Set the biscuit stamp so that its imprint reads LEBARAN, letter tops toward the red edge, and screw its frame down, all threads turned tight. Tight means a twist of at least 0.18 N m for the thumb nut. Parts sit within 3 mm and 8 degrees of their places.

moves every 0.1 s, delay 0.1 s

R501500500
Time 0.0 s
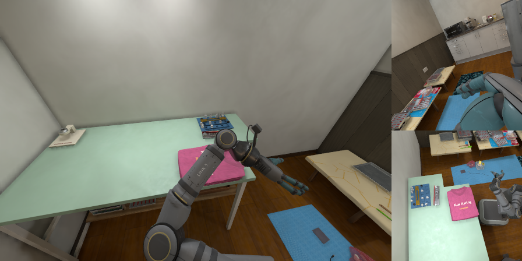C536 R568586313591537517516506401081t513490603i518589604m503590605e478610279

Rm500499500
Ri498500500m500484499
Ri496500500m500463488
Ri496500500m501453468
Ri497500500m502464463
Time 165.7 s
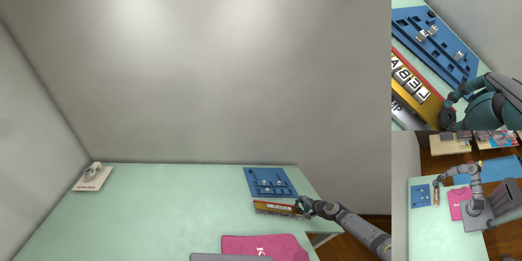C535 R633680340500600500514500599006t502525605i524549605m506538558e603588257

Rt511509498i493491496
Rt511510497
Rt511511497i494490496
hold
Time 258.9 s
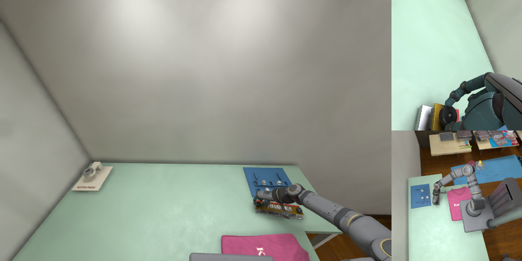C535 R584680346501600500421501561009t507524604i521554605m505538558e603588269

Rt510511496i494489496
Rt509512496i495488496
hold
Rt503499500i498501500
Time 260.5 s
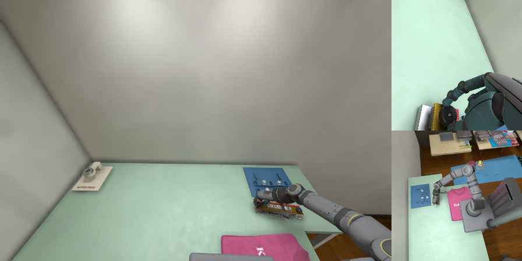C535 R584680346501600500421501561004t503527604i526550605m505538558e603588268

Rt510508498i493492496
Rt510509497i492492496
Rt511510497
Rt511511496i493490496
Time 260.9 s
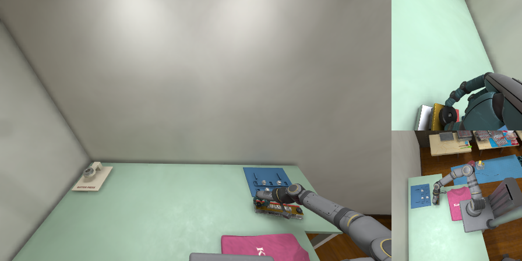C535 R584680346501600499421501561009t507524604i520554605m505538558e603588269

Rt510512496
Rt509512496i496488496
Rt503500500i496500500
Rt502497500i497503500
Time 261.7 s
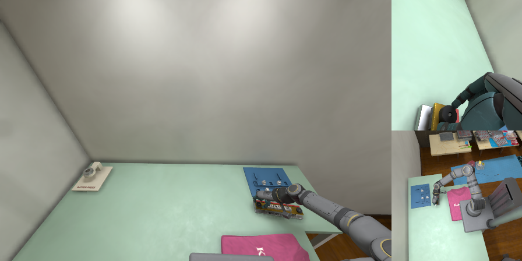C535 R584680346501600499421501561017t512519604i515560605m505538558e603588268

Rt485506500i514494500
Rt491508500i507493500
Rt500510499i500491499
Rt508512498i494488497
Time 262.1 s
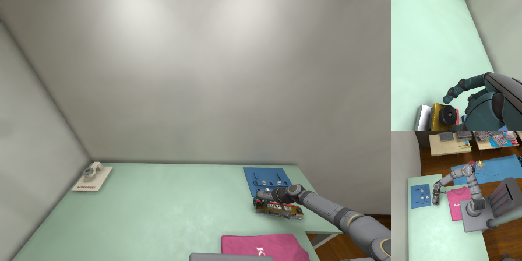C535 R584680346501600499421501561006t499527604i528552605m505538558e603588268

Rt510512498i493488496
Rt510507499i494491497
Rt510507499i494491497
Rt510507498i493491497
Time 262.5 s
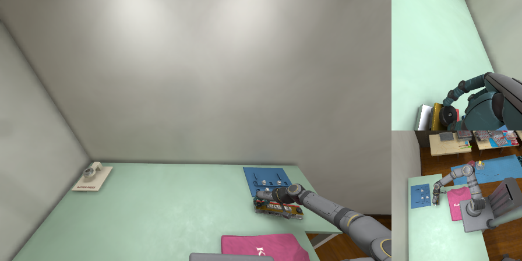C535 R584680346501600499421501561004t502528604i526551605m505538558e603588269

Rt511508497i493491496
Rt511509497i493491496
Rt512510497i494490496
Rt511512496i494489496
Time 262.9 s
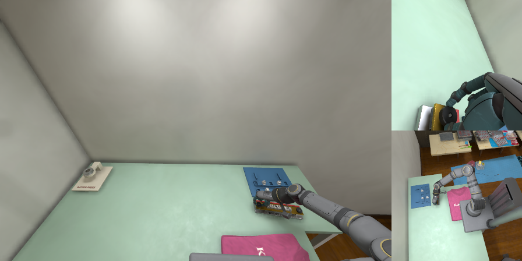C535 R584680346501600499421501561010t507524604i519555605m505538558e603589269

Rt510512496
Rt509513496i497488496
Rt505509497i499491497
Rt505501499i499499499
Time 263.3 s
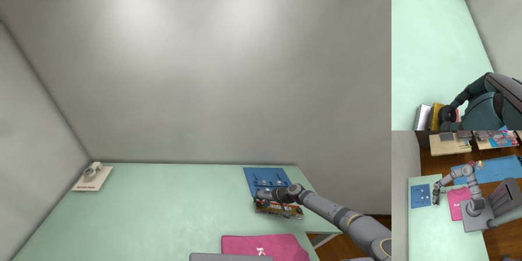C535 R584680346501600500421501561011t511523604i513556605m505538558e603589268

Rt505495500i499505500
hold
Rt502497500
Rt499498500i500501500
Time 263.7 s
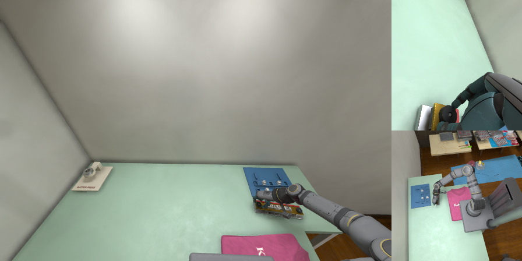C535 R584680346501600499421501561018t516519604i513560605m505538558e603588268

Ri501500500
Rt500501500i500499500
Rt499500500i499500500m500499502
Rt498500500i499500500m500499504
Ri500501500m500500502
R500498500t498496500i500503500m500500502
R500493500t499497501m500500502
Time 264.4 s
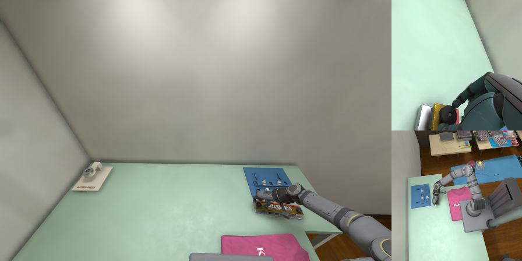C535 R584680346501600499421501561018t513518604i513561605m505537561e603588268

R500489500
R500487500500499501500i500501500m500500501
R500489500
hold
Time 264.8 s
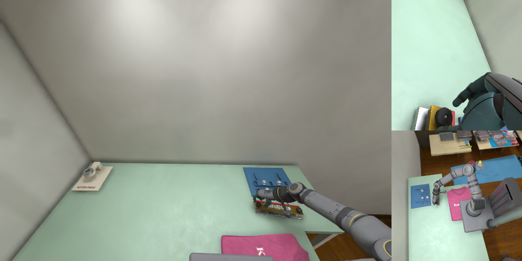C535 R584676346500600500420500560022t513515605i512563605m505536563e602586267

R500498500
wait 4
R499500501
hold
hold
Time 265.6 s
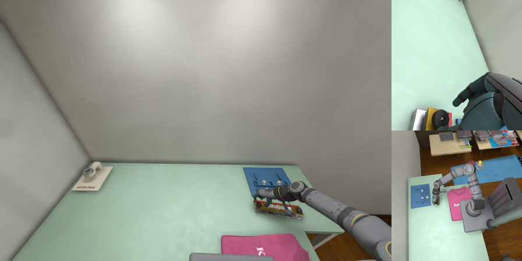C535 R584676346500600500420500560022t513515605i512563605m505537563e602586267

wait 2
Rt500497500i501504501m500500502
Rt500490501i501511501m499501515
Rt500481500i504520500m499518534
Rt500478498i505518499m500545538
Rt500483497i506514498m500546526
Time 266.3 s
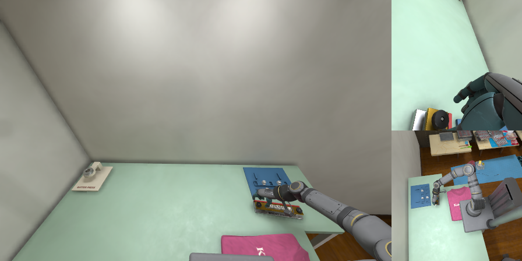C535 R584676346500600500420500560046t512502606i515579606m504543588e602586267

Ri504508498m501536509
Ri502504499m501518501
hold
hold
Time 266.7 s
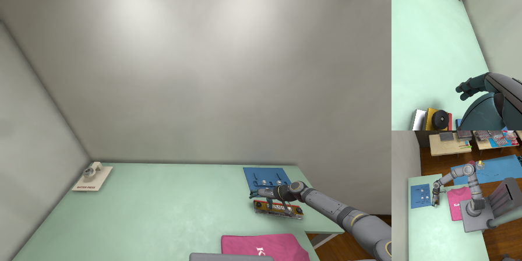C535 R584676346500600500420500560081t512490603i520589604m505588606e602586267

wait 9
Rt500511502i500493501m500496500
R500501501t500516502i500487501m500490500
Rt500517502i500486501m500489500
Rt500512500i500488500m500489500
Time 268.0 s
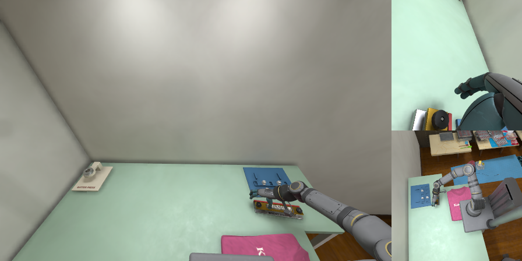C535 R584676346500600500420500560073t512498604i520582605m505585606e602586267

Rt500510500i500489500m500488500
R500500500t500509500i500489500m500488500
Rt500505500i500495500m500488500
R500501500t500503500i500496500m500495500
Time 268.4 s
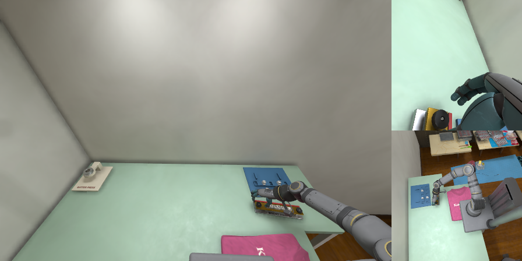C535 R584676346500600500420500560042t512513605i520566606m505569606e602586267

Rt500499500i500499500m500499500
Rt501504499i500496499m500499499
Rt500502500i500499500m500498500
Rt500503500i500498500m500498500
R501500500t500506499i500497500m500496499
R501501500t500499500i501500500m500499500
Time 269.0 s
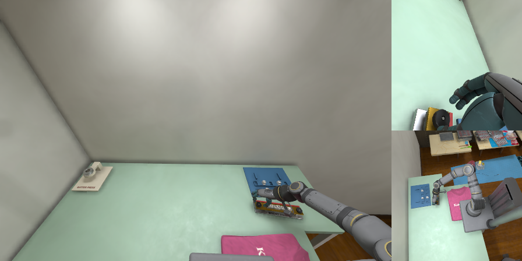C535 R584676346500600500420500560034t513516605i520562605m505564605e602586267

R500505500t500498500
R500509501i500502500
R500510501
R500508501
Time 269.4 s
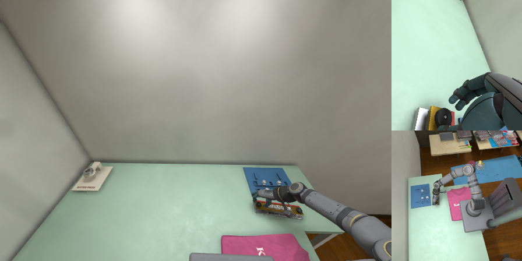C535 R584678346500600499420500560034t513516604i520562605m505562605e603588268

R499505500
R500503500
hold
hold
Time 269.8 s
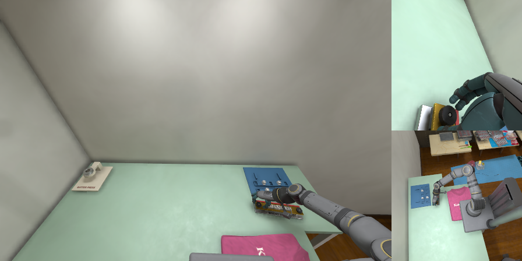C535 R584680346500600500420500560034t513516604i520563605m505563605e603589268

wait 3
R499500501
R499501501
hold
hold
R500500500
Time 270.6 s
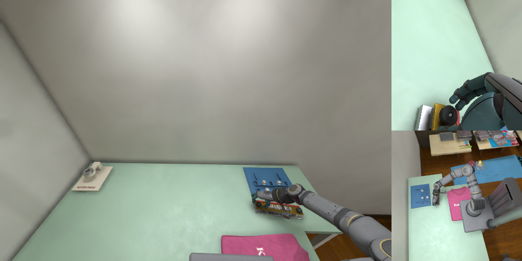C535 R584681346500600500420500560034t513516604i520563605m505563605e603589269

R500501500
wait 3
R500502500
hold
R500500500
hold
hold
R500500501
hold
hold
R500499501m500501500
R501497501
hold
R500499500
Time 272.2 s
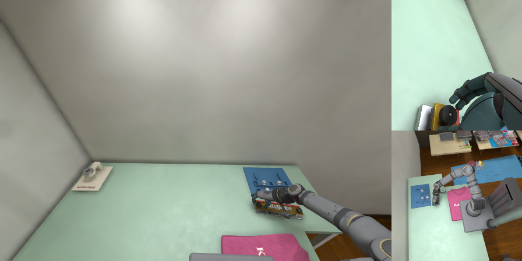C535 R584680346500600500420500560035t513516604i520563605m505563605e603589269

R500501500m500499500
R500502500
hold
hold
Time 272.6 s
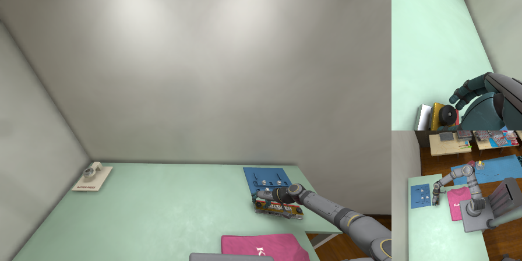C535 R584680346500600500420500560034t513516604i520563605m505563605e603589269

hold
Rt500503500i500497500m500497500
Rt500509500i500492500m500492500
Rt500512500i500488500m500488500
Rt500504500i500498500m500498500
Rt501512496i499495498m500495497
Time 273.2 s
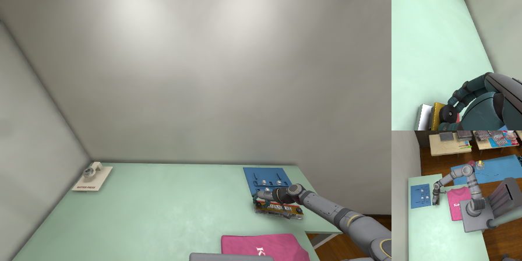C535 R584681346500600500420500560020t513522605i520556606m505555606e603589269

Rt503524490i498489495m499490494
Rt503530486i498485494m499486493
R499499501501500500500t503528487i498485495
Rt503529487i498484495m500486494
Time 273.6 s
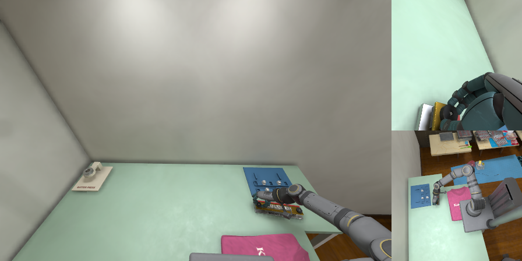C535 R584681346500600500420500560017t513525604i520556605m504555604e603589268

hold
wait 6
R500499501500505500500
R500499501500510500500
R500499501500513500500
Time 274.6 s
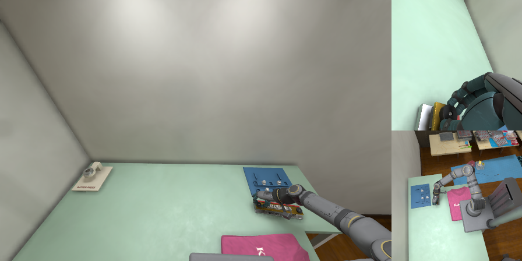C535 R584681346500600500423500563017t513525604i520555605m505554604e603588268

R500499501500514500500
R500499501500514500500
R500499501500514500500
R500499501500513500500
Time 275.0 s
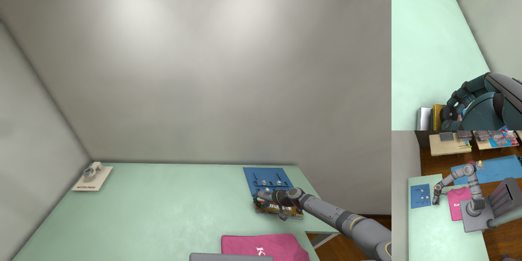C535 R584681346500600501435499576017t510525604i521555605m505555605e602585266

R500499500500512500500
R500499500500511500500
R501499500499509500500
R500499500499506500500t510529487m499484493
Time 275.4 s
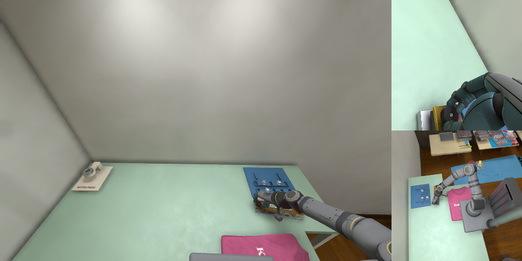C535 R584681346500600501447499585016t508526603i521554605m505555605e600582266

hold
hold
hold
Rt511529486i497485494
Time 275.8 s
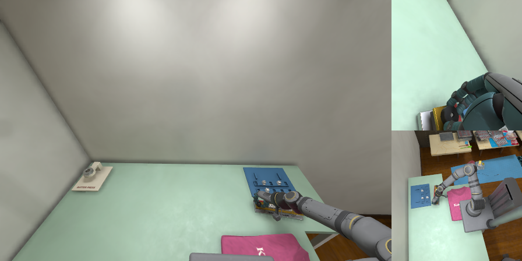C535 R584681346500600500450500587016t508526603i521554605m504555605e600581267

hold
hold
hold
R500498500500504500500t511529486m501485493
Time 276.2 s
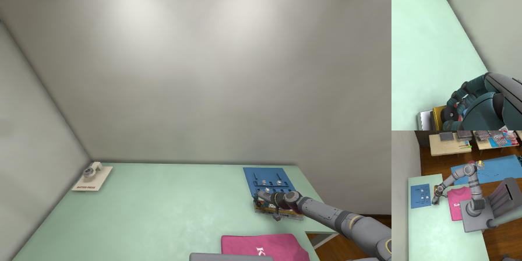C535 R584681346500600500450500586016t509526603i520554605m504555605e600581267

R500498500500507500500
R500499500500509500500
R499499500500510500500
R499498500500510500500
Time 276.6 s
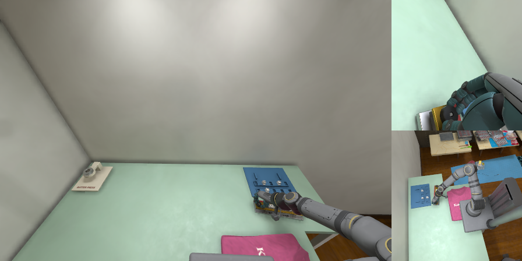C535 R584681346500600500457500590017t510525604i521555605m505555605e598579267

R500498500500510499500
R500499500500509500500
R500499500500509500500t511529486i497484494
R500498500500506500500
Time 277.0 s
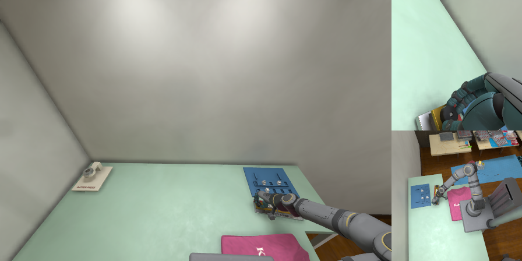C535 R584681346500600500468500595017t510525604i521554605m505555605e597577268

hold
hold
R500499500500503500500
R500499500500506500500t512529486i496483494
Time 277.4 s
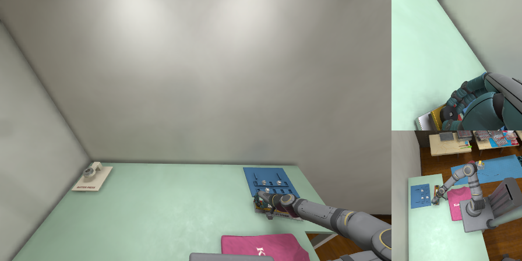C535 R584681346500600500472500596017t510525604i521554605m505555605e596576268

R500499500500508500500
R500498500500508500500
R500498500500508500500
R500499500500508500500
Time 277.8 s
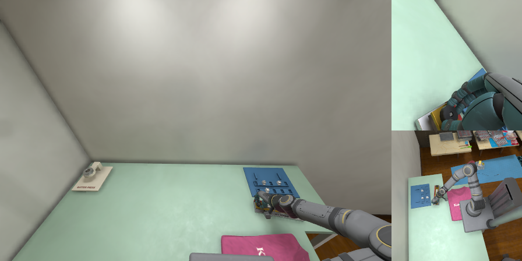C535 R584681346500600501479499598017t511525604i520555605m505555605e595574269

hold
hold
R500500500500500500500
hold
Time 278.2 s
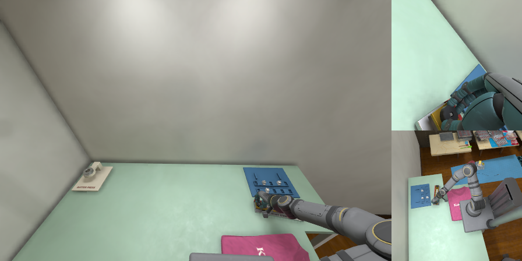C535 R584681346500600501485499599017t512525604i520555605m505555605e594573271

Rt512530486i497483493
hold
hold
hold
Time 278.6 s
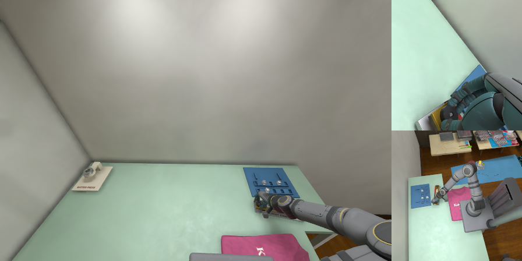C535 R584681346500600501484499599017t512525604i520555605m505555605e594573270

R500499500t508520492i498489496m500490496
R500499500499501500500t502505499i500497499m500497499
Rt500499500i500501500m500501500
R500499500t500499500i500501500m500501500
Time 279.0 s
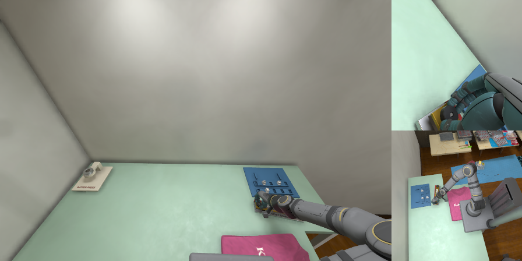C535 R584681346500600500485500599019t512524604i520556605m505556605e594573271

Rt500499500i499502500m500501500
Rt500498500i499502500m500502500
Rt501492500i500507500m500507500
Ri500507500
Rt501495500i500504500m500503500
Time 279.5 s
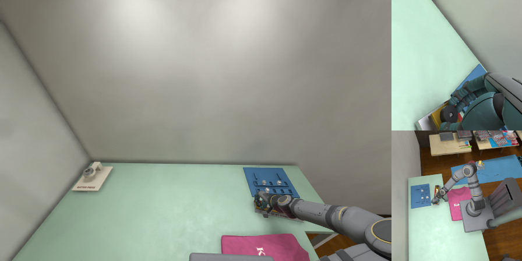C535 R584680346500600500485500599030t512519604i520561605m505561605e593573271

R500499500t500498500m500501500
R502491500501498499500
R505482501502495498500
R515479502505491496500
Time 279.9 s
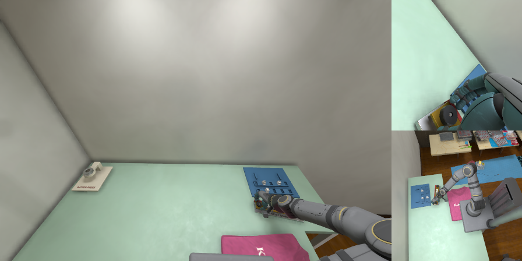C535 R585679346501600501484499599036t513515604i520564605m505564605e593571269

R528481503508486494500
R541485504510484492500
R549487504509483491500
R554491502506482491500
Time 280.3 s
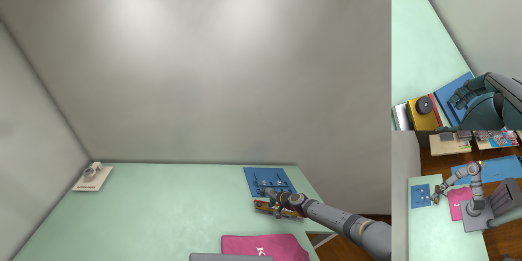C535 R594672347506599510469493595036t513515604i520564605m505564605e597576260

R558495499502481491500
R557501492497481494500
R554507486493482498500
R545511483490482503500
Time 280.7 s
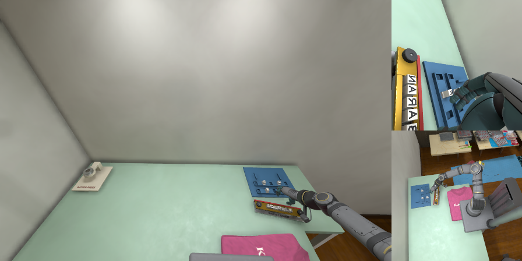C535 R617670346513598516444494582036t513515604i520564605m505564605e605591254

R537512483488483505500
R527510486489483507500
R520507490490484508500
R512504494493488506500
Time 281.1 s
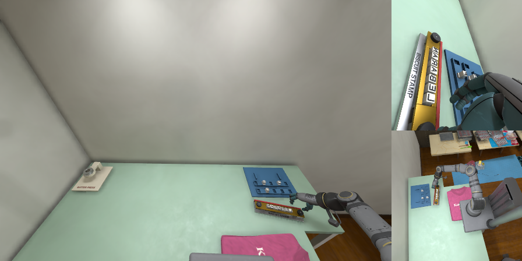C535 R630675340504600504427500568036t513515604i520564605m505564605e607602264

hold
hold
hold
hold
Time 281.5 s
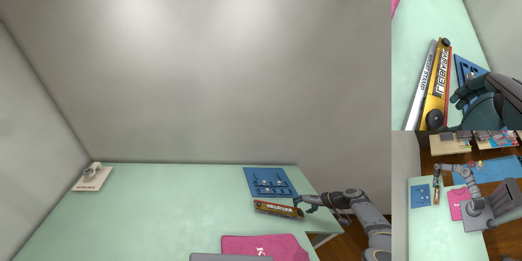C535 R632675339500600500421500562036t513515604i520564605m505564605e607604268

R499501498t500501500i500499500m500499500
R499502496
R499502495
R499503495
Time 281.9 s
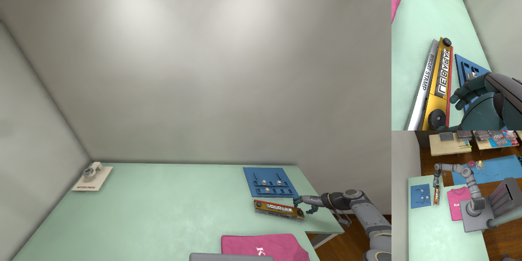C535 R632676338500600500421500562034t513516604i519563605m505563605e608604267

R499506497
R499510499
R500510500
R500509501
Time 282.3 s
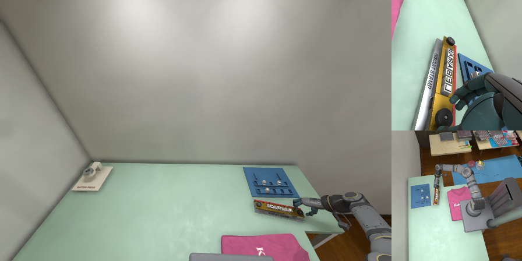C535 R632679337500600500422500562034t513516604i519563605m505563605e608605266

R500506501
hold
hold
hold
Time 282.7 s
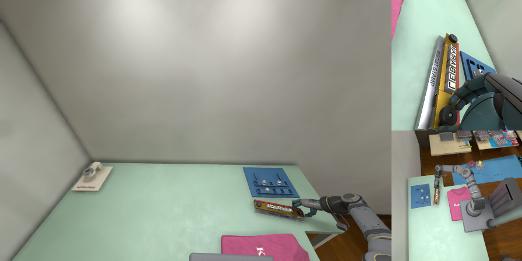C535 R632681337500600500421500562034t513516604i520563605m505563605e608606267

Rt500502500i501498500m500497500
Rt500508500i501492500m500492500
Rt500511500i500488500m500488500
Rt500506500i500494500m500495500
Rt501507498i499498499m500497498
Rt502519494i498493497m500493496
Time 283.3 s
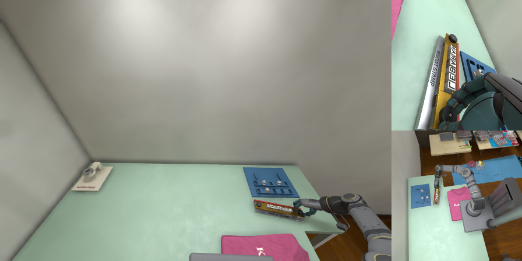C535 R632681337500600500422500562018t513524604i520555605m505555605e608606267

Rt503529487i498487495m499487493
Rt503529487i498486495m499486494
Rt503530486i498484494m499485493
Rt503529487
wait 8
R499499501500505500500
R499499501500510500500
R499499501500513500500
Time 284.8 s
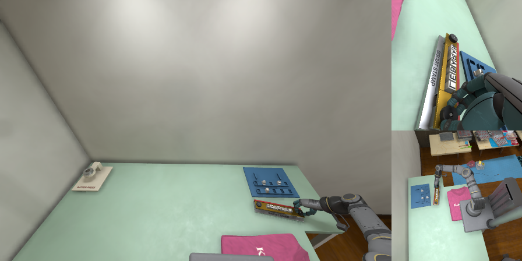C535 R632681337500600500424500565017t512525604i520554605m504554604e608605265

R499499501500514500500
R500499501500514500500
R500500501500514500500
R500500501500513500500t507530486i497486495
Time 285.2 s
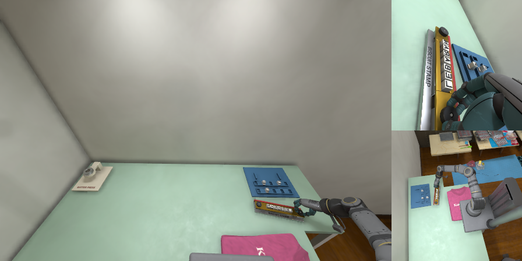C535 R632681337500600500436500577017t510525604i521554605m504554604e608602261

R500499501500512500500
R500499501500511500500
R500499501500510500500
hold
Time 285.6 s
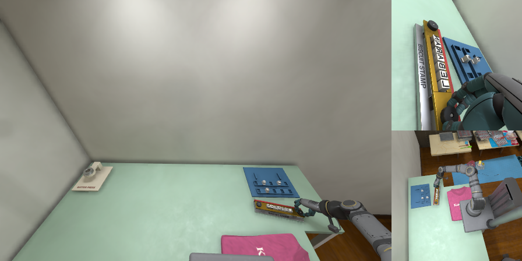C535 R632681337500600500447500585017t509525604i520554605m504554605e607600259

hold
R500500501500501500500t509530486
hold
hold
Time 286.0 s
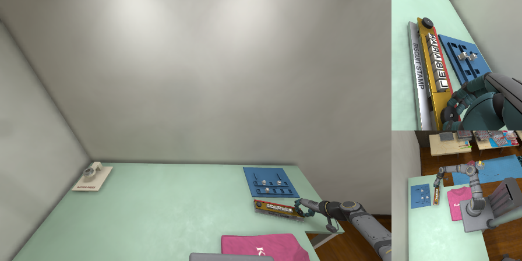C535 R632681337500600500452500588017t509525604i520554605m504555605e607599258

R500499502500504500500
R500499501500507500500
R500499501500509500500
R500500501500509500500t510530486i498485495m500485494
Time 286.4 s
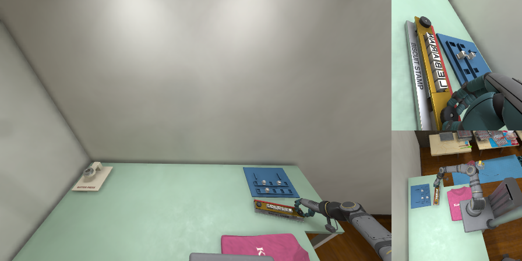C535 R632681337500600500456500590017t510525604i520554605m504555605e607598257

R500500501500510500500
R500499501500510500500
R500499501500510500500
R500500501500509500500
